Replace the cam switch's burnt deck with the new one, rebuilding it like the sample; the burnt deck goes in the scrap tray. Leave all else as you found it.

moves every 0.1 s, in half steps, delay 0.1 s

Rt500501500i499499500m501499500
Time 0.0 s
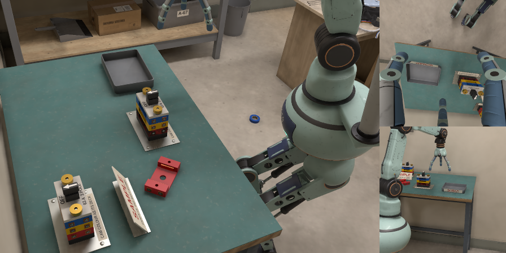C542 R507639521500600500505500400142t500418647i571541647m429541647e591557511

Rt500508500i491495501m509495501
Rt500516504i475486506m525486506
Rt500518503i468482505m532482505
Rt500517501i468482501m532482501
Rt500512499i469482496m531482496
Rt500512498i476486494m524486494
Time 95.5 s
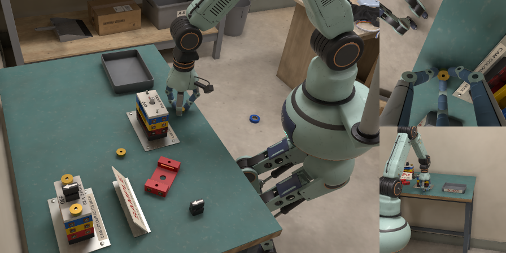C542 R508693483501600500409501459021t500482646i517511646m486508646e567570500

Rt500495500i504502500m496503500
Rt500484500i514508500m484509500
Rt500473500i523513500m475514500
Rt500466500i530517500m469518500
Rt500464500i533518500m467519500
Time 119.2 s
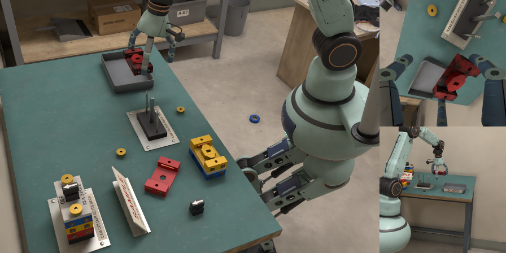C542 R479662505484598492410482461121t500428647i559531648m442530649e569568510

R462502597502502501500
R468512585
R475526566502502501500
R485548541
R491566522
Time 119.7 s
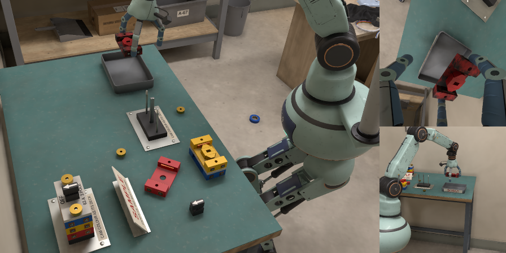C542 R472665526484598493409482462120t500428647i559531648m442530649e562574517

R496570509
R499564502
R500548500
R503530499
R500512500
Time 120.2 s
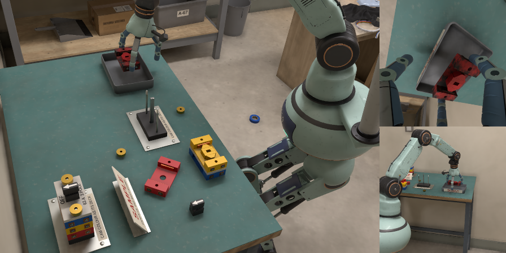C542 R470682529484598493409482462120t500428647i559531648m442530649e555580519

hold
hold
hold
hold
R498510499503500495500
R495524497503500488500
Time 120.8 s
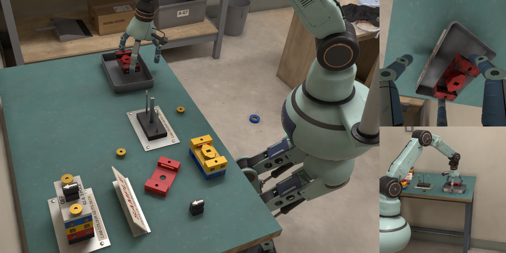C542 R470684529485599494409484462120t500428647i559531648m442530649e554581519

R492534498505498485500
R491534500508498484500
R496528500
R498520499502500496500
R500510500
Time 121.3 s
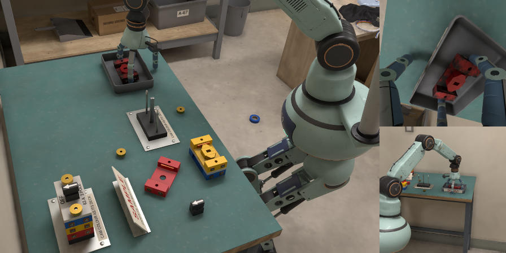C542 R469692529495600498408495461120t500428647i559531648m442530649e548588518

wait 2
Ri494499501m506499501
Ri501500500m501500500
Rt500498500i502501500m498501500
Rt500495500i503502501m497502501
R500502500t500494500i505505500m494505500
R500498500t500497500i504505499m495505499
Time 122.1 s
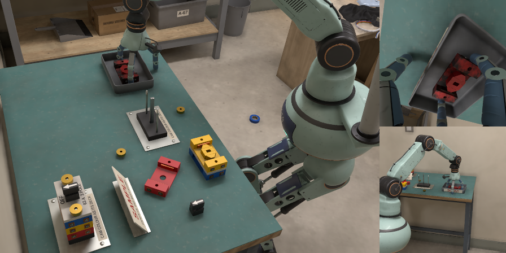C542 R469692529496600498408495461126t500425646i562532648m439531649e547589518

R500486500i502504499m497505498
R500470500t500501500i501503499m498503498
R500448500i501502499m498502499
R500428500
R503412495
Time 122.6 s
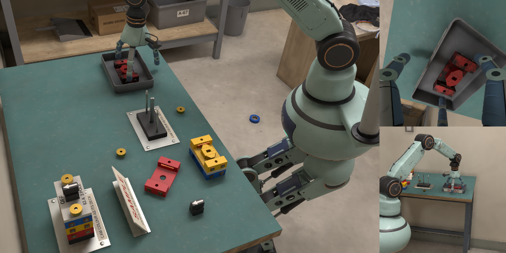C542 R469686529495600498408495461137t500423646i566538647m434537647e549587518

R504402487500502500500
R513408460501508498500m500501500
R520424432499512497500
R526454413499516497500
R531480404501518498500
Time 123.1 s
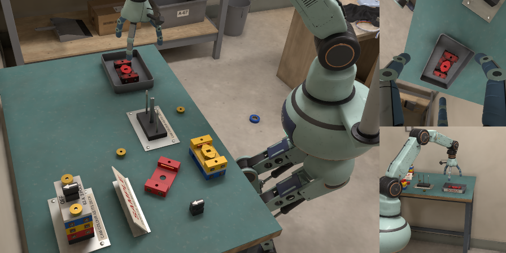C542 R472663521496600498406496466138t500423646i567538647m433538647e557577514

R532496400499518497500
R532500396498518499500
R532500398498518499500
R533500398499518497500
R533500398499518497500
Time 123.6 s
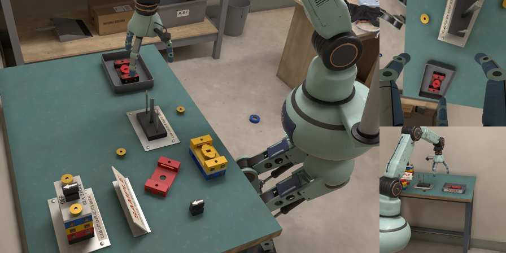C542 R480660494497600499402496482138t500423646i567538647m433539647e564572504

R532500400499518497500
R532500398498520499500
R531500399500520500500
R531500399501518498500
R532502398499518497500
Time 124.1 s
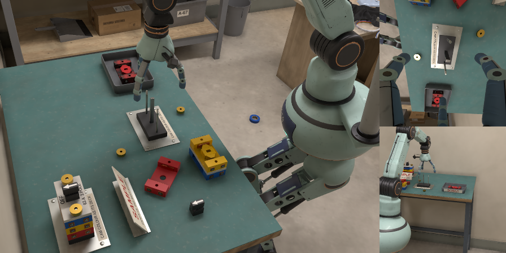C542 R489660466497600500400497501138t500423646i567538647m433539647e567571495

R533500398498518499500
R533500398498518499500
R533500398499518497500
R532502398499518497500
R532504396498518499500
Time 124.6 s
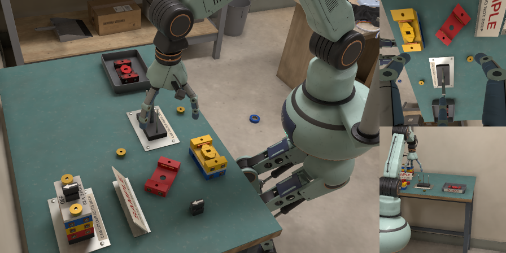C542 R498660439499600500402499518138t500423646i567538647m433539647e568573484

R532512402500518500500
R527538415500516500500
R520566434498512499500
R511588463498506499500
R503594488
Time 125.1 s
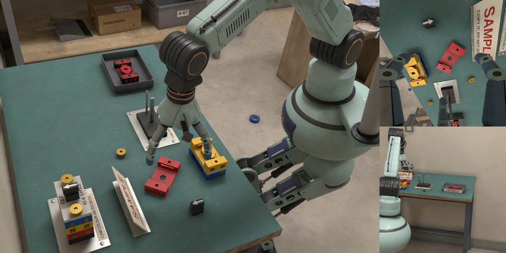C542 R505668414500600501405500532138t500423646i567538647m433539647e566581471

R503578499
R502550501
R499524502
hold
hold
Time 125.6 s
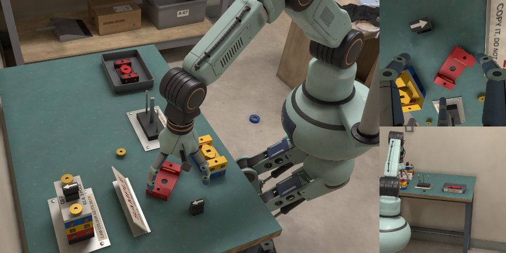C542 R506685413500600500406500533138t500423646i567538647m433539647e562587467

hold
hold
R508500484500502500500
R515500469
R518500462
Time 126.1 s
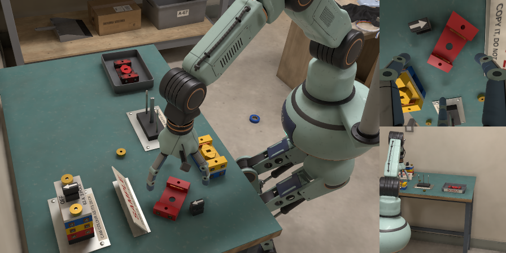C542 R506685412500600500406500534138t500423646i567538647m433539647e562587467

R516498466
R510498478
hold
hold
hold
